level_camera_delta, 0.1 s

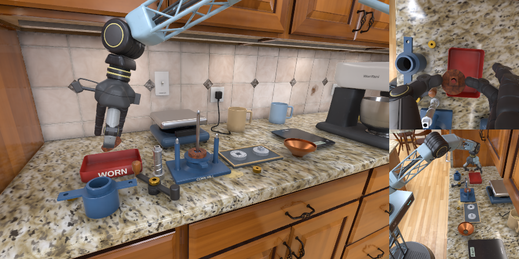R -245 208 510, -23 97 -11, -39 1 92, 46, tips 0 -36 161, 30 95 176, 0 33 162, -30 94 176. Camera 1234, 0 31 95, 100 -2 0

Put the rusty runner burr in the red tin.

R467516510506500490485t500523488i500501500m500465482r500500500
